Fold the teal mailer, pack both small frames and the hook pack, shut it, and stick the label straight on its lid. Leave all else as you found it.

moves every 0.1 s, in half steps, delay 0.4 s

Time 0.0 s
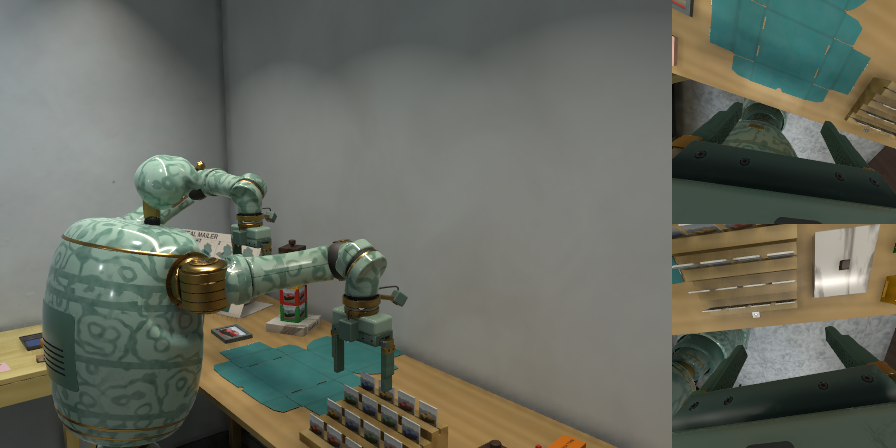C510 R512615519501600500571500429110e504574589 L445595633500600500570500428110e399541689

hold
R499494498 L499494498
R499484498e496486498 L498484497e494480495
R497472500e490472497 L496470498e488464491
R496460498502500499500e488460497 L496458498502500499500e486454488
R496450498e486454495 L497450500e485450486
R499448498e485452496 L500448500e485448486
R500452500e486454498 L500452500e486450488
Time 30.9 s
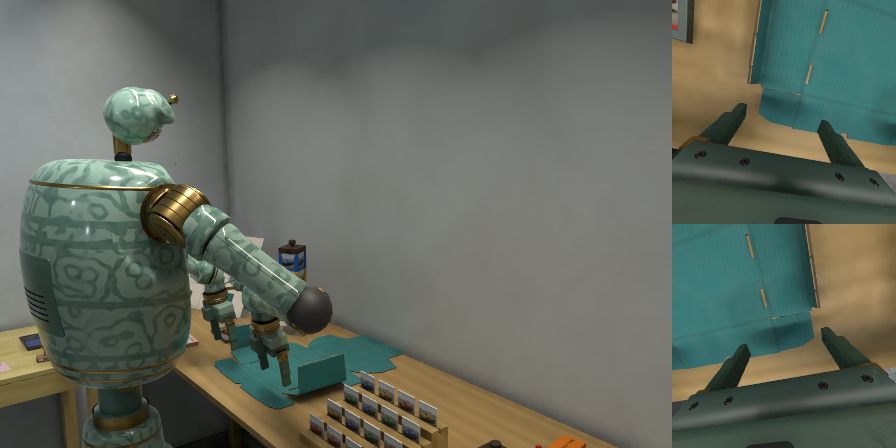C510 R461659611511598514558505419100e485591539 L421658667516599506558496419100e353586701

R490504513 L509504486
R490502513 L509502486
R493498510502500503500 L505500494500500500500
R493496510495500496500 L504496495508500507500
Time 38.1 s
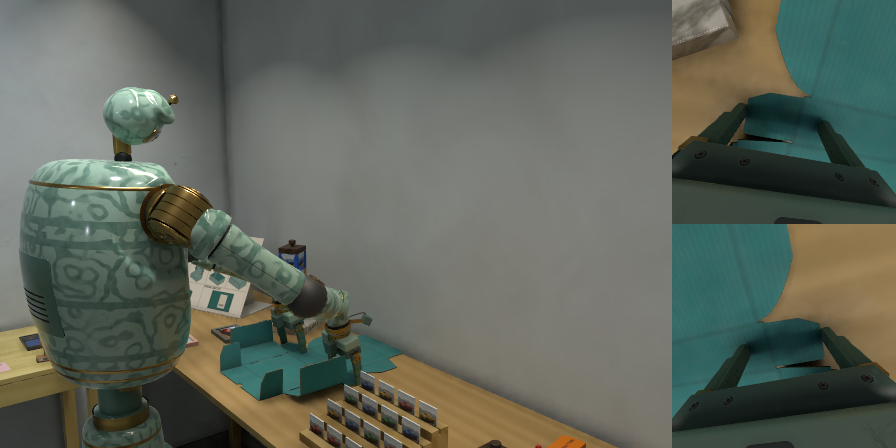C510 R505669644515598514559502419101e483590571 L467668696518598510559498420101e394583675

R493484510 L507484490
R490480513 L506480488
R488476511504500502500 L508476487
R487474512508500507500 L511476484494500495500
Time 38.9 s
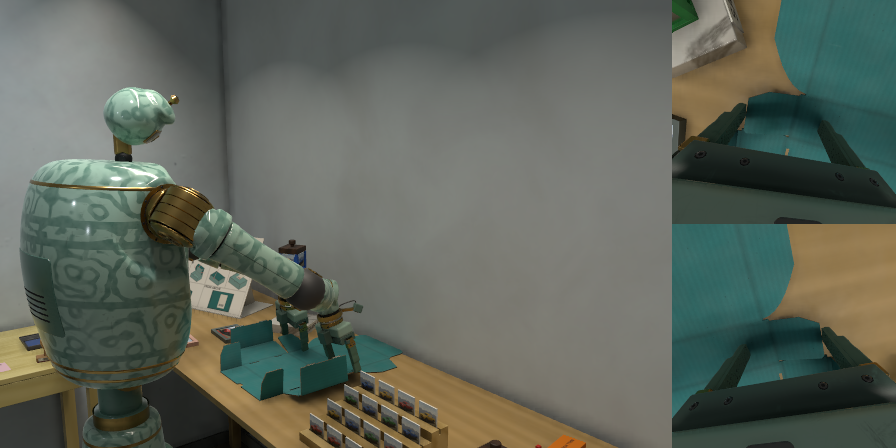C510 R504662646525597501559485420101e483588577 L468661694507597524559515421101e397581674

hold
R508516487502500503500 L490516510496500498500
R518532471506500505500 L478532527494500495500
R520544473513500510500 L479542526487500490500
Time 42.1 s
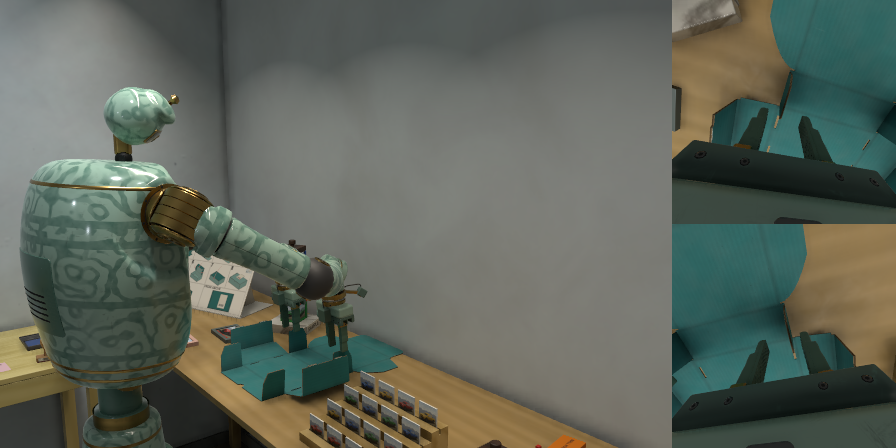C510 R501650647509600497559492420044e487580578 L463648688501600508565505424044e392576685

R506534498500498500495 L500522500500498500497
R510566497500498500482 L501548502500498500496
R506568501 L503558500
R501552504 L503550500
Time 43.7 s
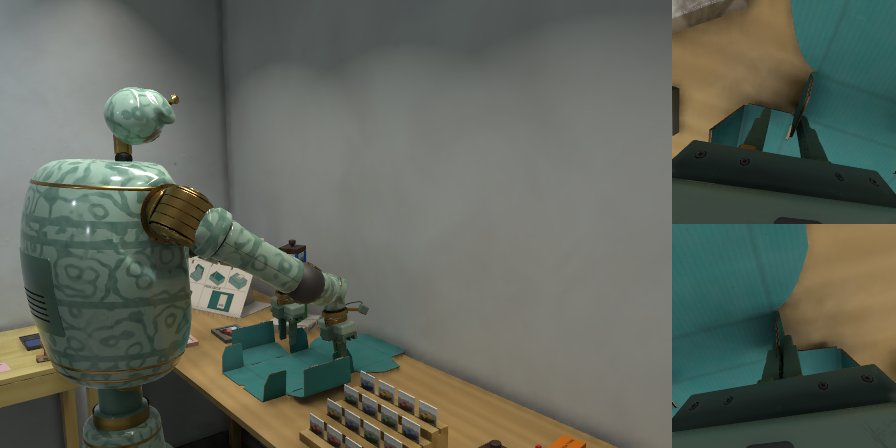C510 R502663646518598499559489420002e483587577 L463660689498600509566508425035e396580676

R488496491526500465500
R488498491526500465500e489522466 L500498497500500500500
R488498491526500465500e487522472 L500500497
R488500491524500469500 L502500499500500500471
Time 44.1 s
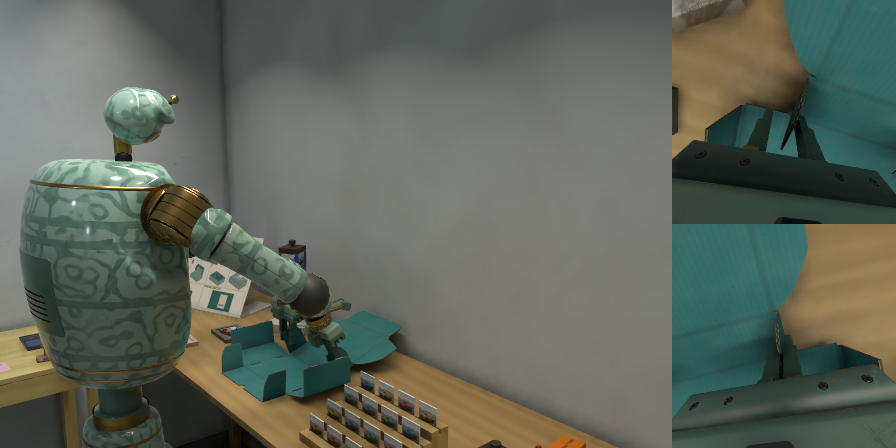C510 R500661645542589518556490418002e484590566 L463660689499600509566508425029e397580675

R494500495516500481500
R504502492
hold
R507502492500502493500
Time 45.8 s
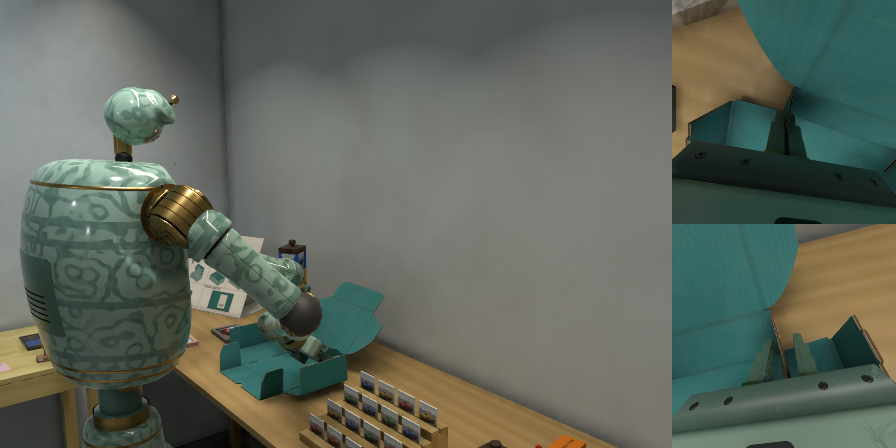C510 R495658641561572533555493417026e483594557 L464660688502599512566508425002e392581680

R482484486474428512503 L487506490526502465500
R487490490478424504500 L488508491526502465500
R491494492481424502500 L492506493521502472500
R496496495480424500500 L496504495512502486500
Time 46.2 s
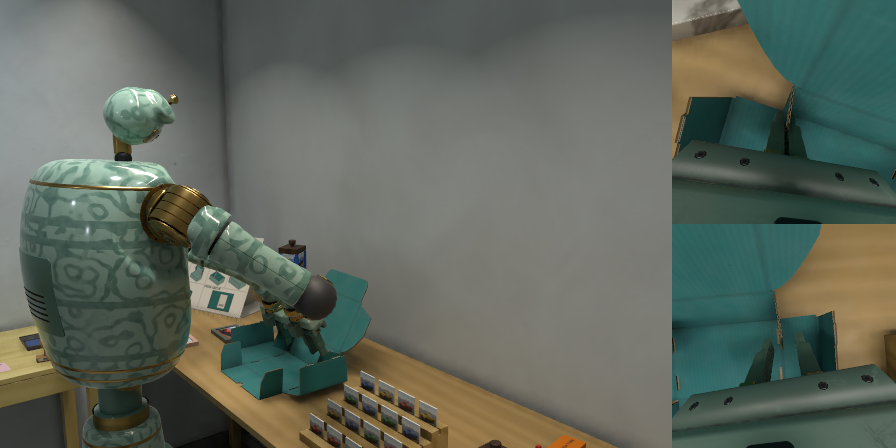C510 R486648634529594520576490435030e491583554 L462660686528591531567505426002e381584689

R504498499480424500500 L499502498
R509502506480422500500
R513506508482426499503
R513516508483436498500
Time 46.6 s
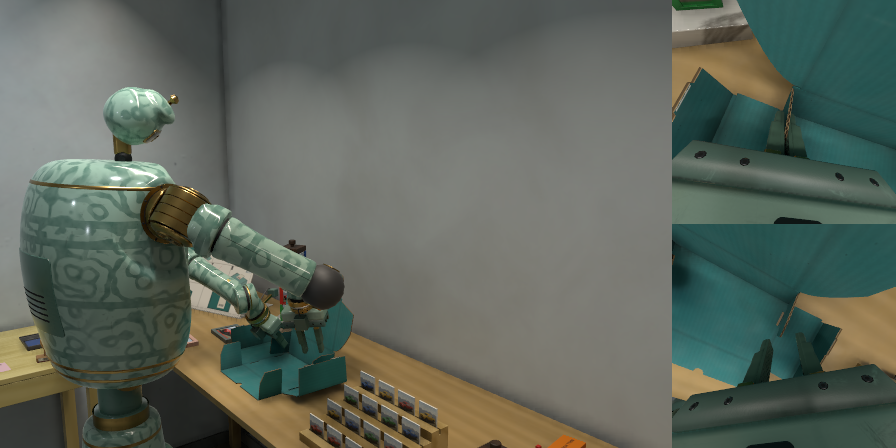C510 R484646632515597516598487489033e493579554 L460661684547576544567501426002e374590689

R509528506488454497500
R503534500494478499500
R498530497 L500502500500500500524
R499516498
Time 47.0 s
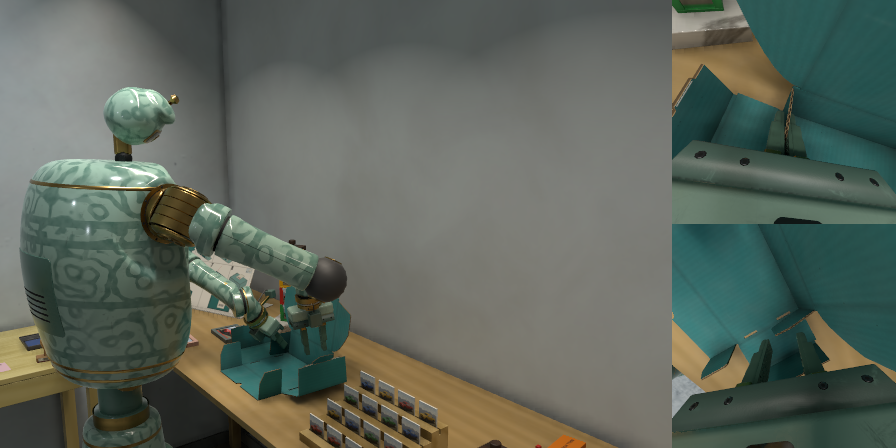C510 R486647633508599509589489545036e494577559 L460661684548576544567501426002e374590689

hold
L501500502
L494484495502504503503
L478452481504514512500e489476528
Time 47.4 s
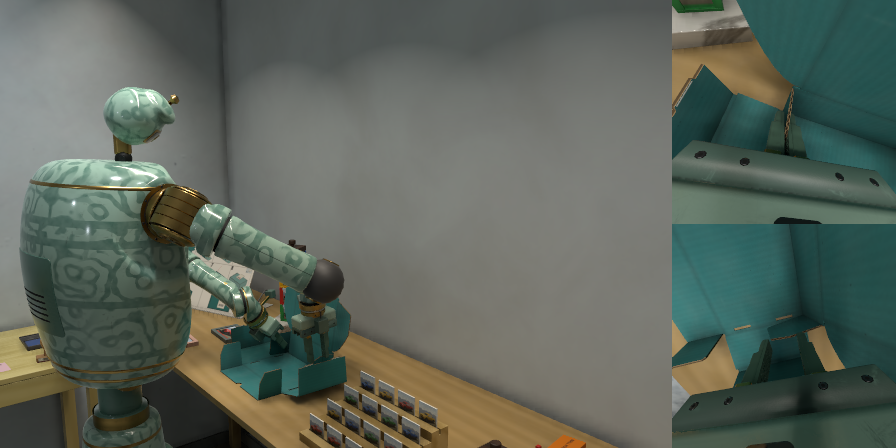C510 R486652633508599506581490558036e492579561 L460661684548576544567501426017e374590689

L460432470504518512507e477470540
L442438459503512500500e458486534
L428454451501504492505e445506524
L420468447502502489500e441520512
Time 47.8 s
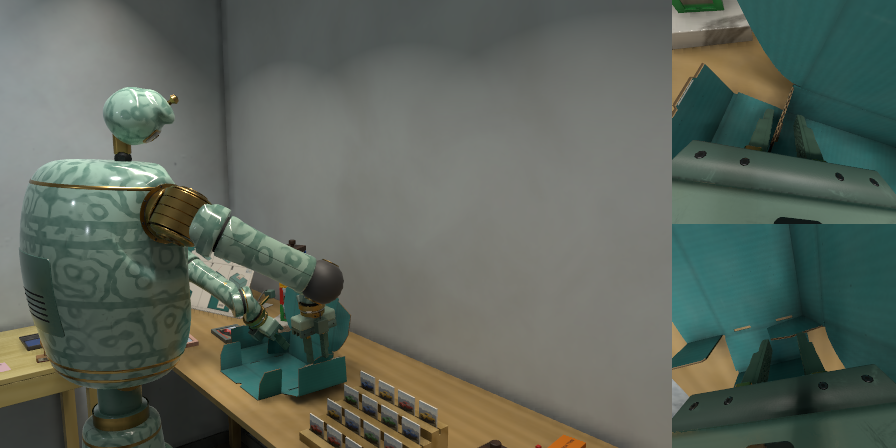C510 R486652634508599507581489558036e492579561 L459659683548576544565503424029e373588692

L418484447503500488503e440528500
L416498445502500486500e442534489
L432504453502500489500e453530488
L465502476
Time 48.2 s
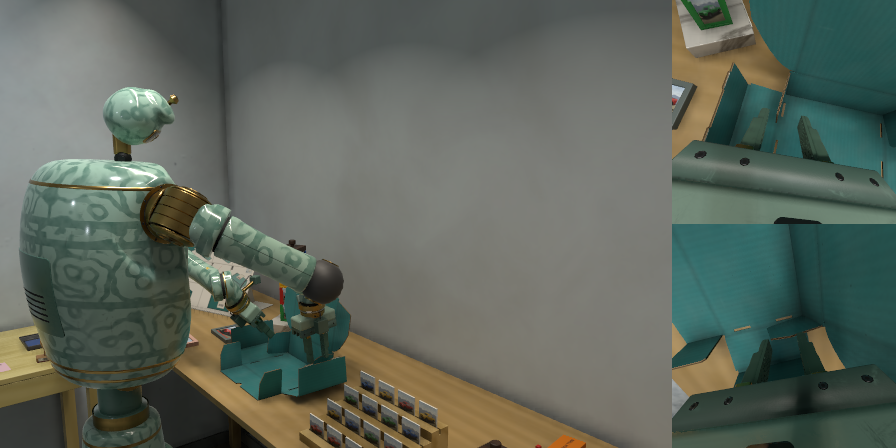C510 R486652634508599507581489558036e492580561 L445646673552575541559504419041e362588697

hold
hold
hold
hold
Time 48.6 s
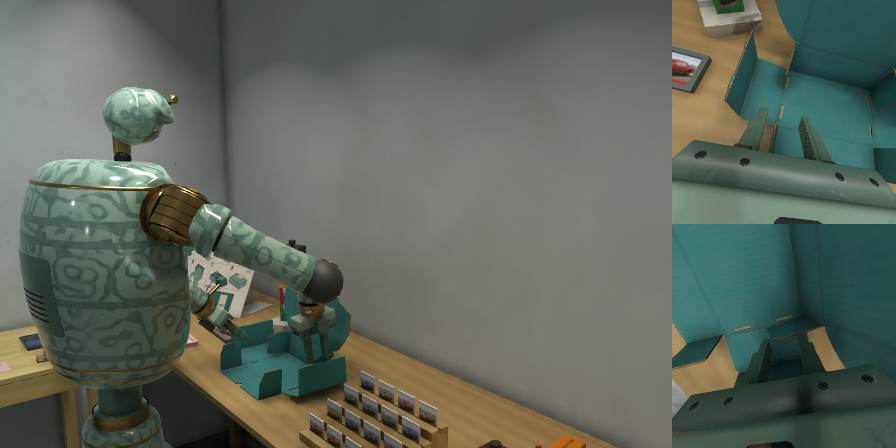C510 R486652634508599507581489558036e492579561 L429646663558570542558500419044e352593695

L496530505
L493556508500502500486
L495550504
L500532497e506504495
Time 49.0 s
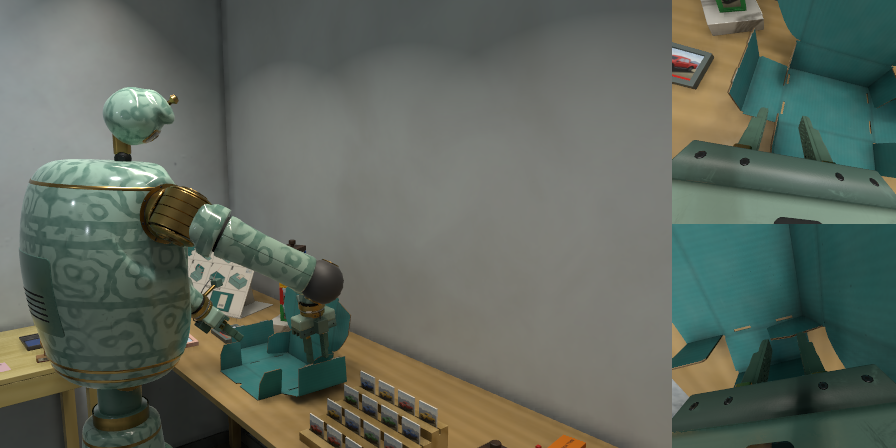C510 R486652634508599507581489558036e492579561 L429646663558570542559500419044e352593695

L502518496
hold
hold
L500498500500500500470
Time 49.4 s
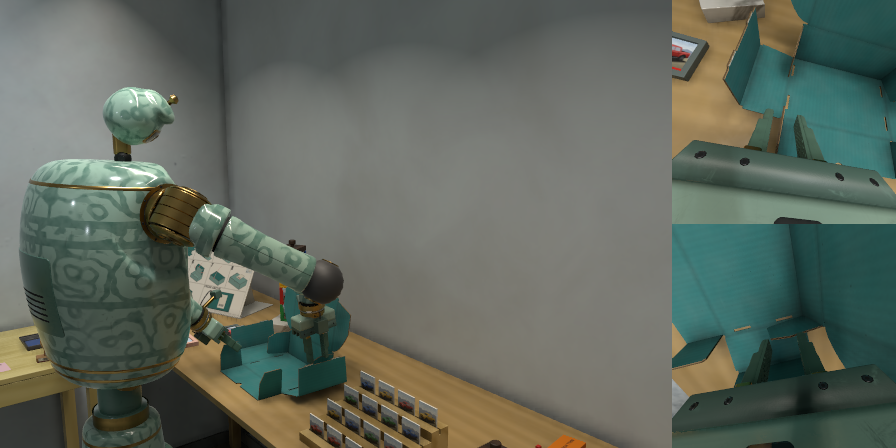C510 R486652634508599507581489558036e492579561 L428656664558570542558500419030e352595694

hold
hold
hold
L501500504500500503500
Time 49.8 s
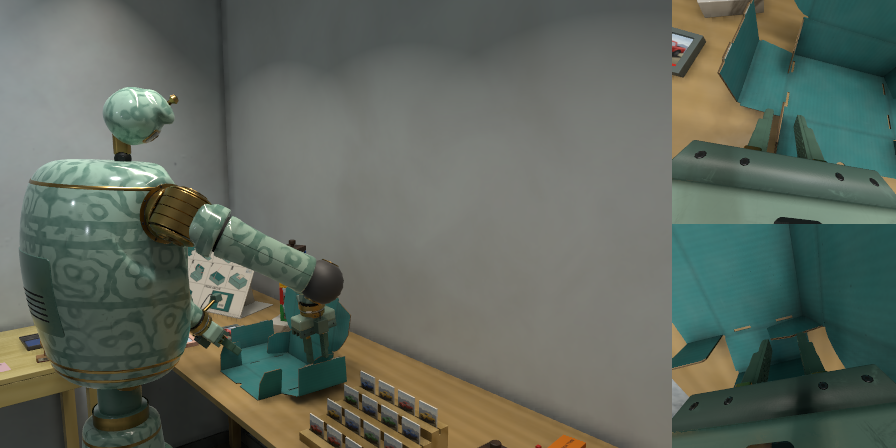C510 R486652634508599507581489558036e492579561 L428656663558570542558500419026e352595694

L505500506492498513500
L512500509484498525500
L513502510480498530500
L514504512480498530500e532470516
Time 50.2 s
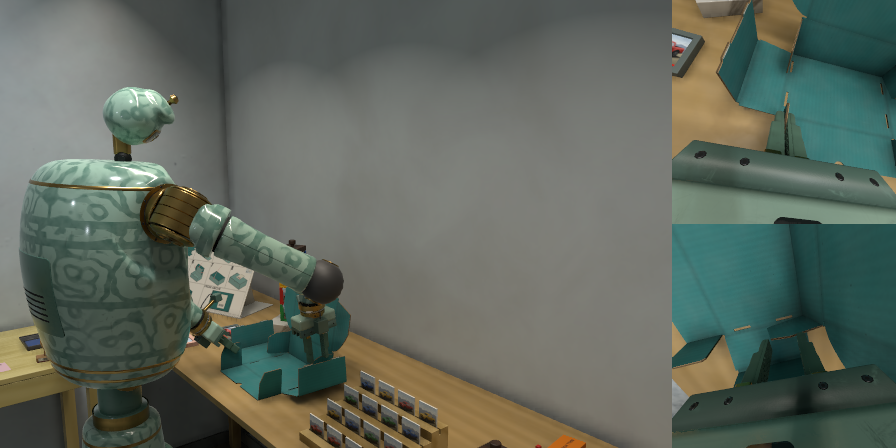C510 R486652634508599507581489558036e492579561 L429656663559570541557500418002e352595694

L514504512479496528500e535468514
L514506512477496530500
L514508512478496531500
L514510512480496530500
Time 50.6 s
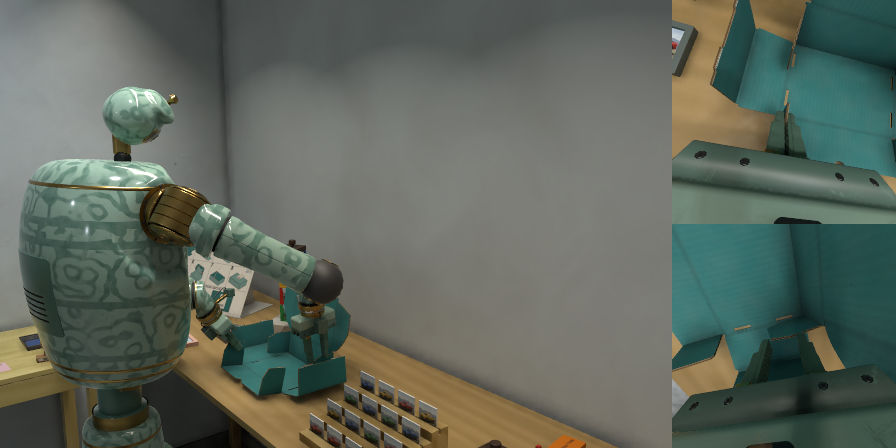C510 R486652633508599507581489558036e492579561 L431655665543585530557501418002e358589698

L514512512480498530500
L514512512480498530500
L514514512482496529500
L514516512483496528500
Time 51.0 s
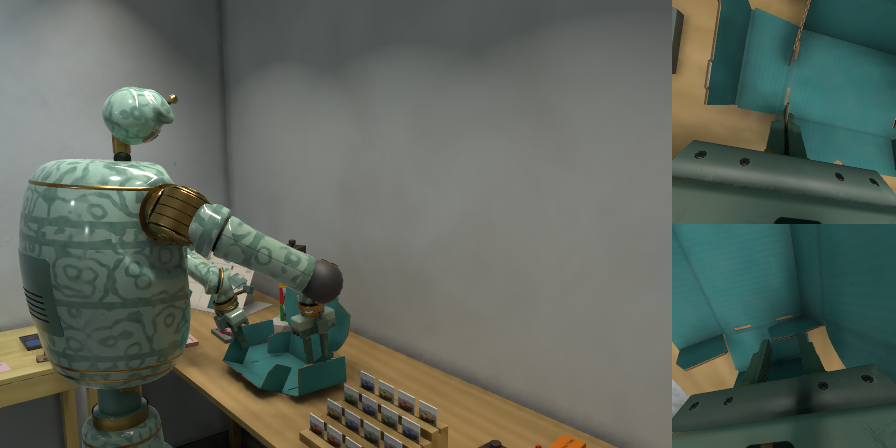C510 R486652634508599507581489558036e492579561 L434655667522596515557500418002e365583699

L515522514484498525500
L515526514487498520500
L518532517
L520538517
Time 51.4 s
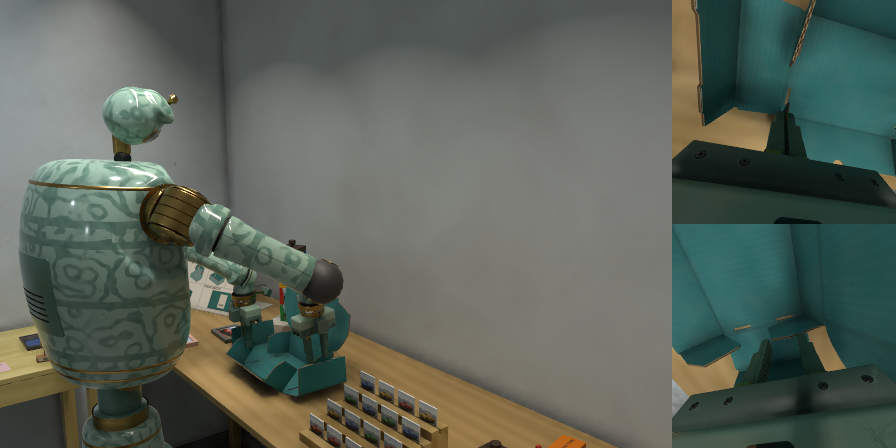C510 R486652634508599507581489558036e492579561 L437656669499600499557500418002e374580697

L519542516508498494500
L515546514510498493500
L511548512510498493500
R500508497 L509546508508498494500
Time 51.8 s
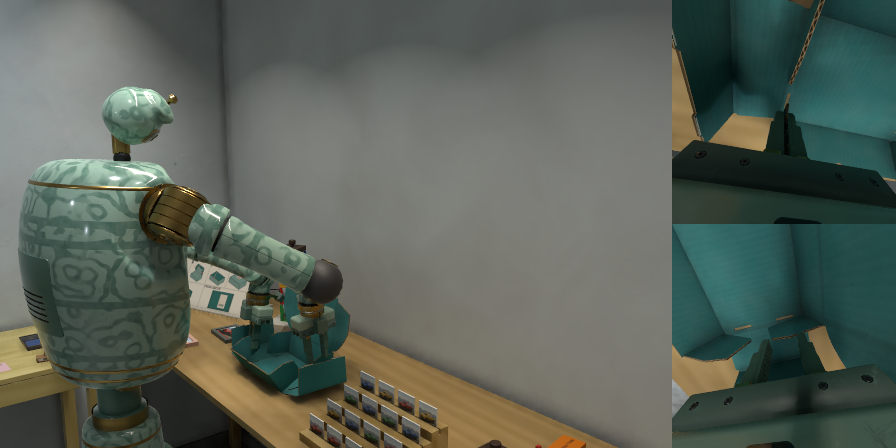C510 R486653633508599507581489558036e492579561 L440659671489599491557499418003e380581692

R494506495497500502500 L504538505
R487504492494500505515
R481500492493502508500 L494522499
R482498489492502509516
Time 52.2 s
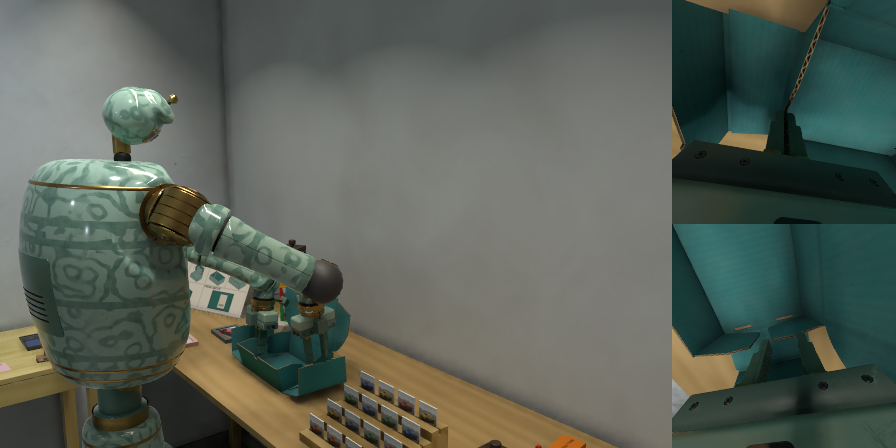C510 R486653633508599507581489558036e492579561 L444664674492599493557499418003e382583689

R480494490493502510500
R481496492494502509515
hold
R495502496498500501496
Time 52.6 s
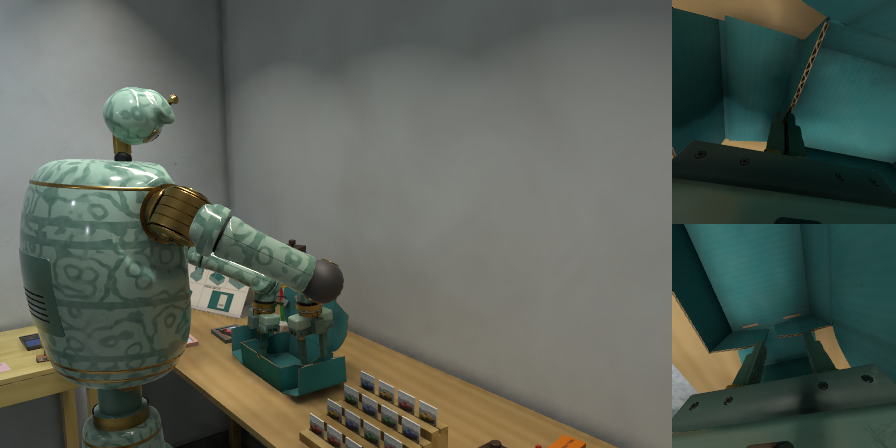C510 R483652632504600503581495558066e492579561 L445665674493600494557499418002e382584688

R496508498498500501500
R495514496 L493518498505498496522
R498514497
hold
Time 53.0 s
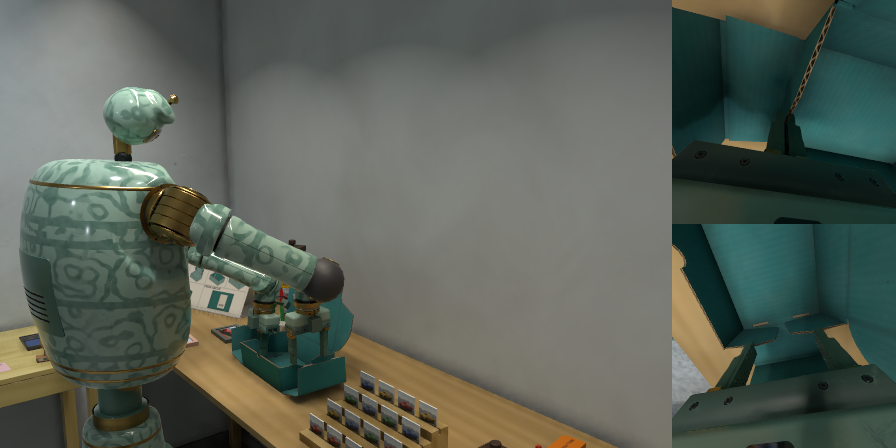C510 R480651631500600501582499558078e493579561 L445665674492600494557499418002e382584688

hold
R500512497498500501488 L503498500
R500514497 L503478500
R500512500500502500487 L501456502502500499500
